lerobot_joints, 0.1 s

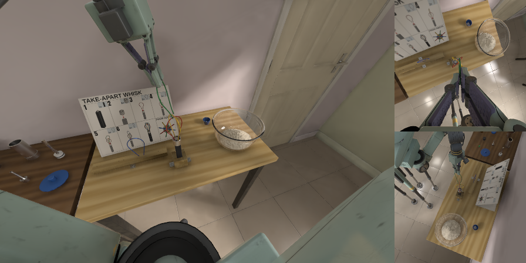R joints -57 123 46 96 43 106 -37, 571 -92 417, 9 -26 -96, -50 -85 19, 2. Torso joints 608. Base. Camera 230 -37 543, 65 -33 -69, -45 -89 0
{"j1.pos": -57.3, "j2.pos": 122.9, "j3.pos": 46.2, "j4.pos": 95.7, "j5.pos": 43.4, "j6.pos": 105.6, "j7.pos": -36.7, "grip.pos": 2, "t1.pos": 608.4, "forward.pos": 0.0, "left.pos": 0.0, "turn_left.pos": 0.0}

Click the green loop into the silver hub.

{"j1.pos": -54.3, "j2.pos": 120.4, "j3.pos": 46.9, "j4.pos": 98.0, "j5.pos": 46.2, "j6.pos": 106.1, "j7.pos": -39.3, "grip.pos": 0, "t1.pos": 607.8, "forward.pos": -0.2, "left.pos": -0.1, "turn_left.pos": 0.0}
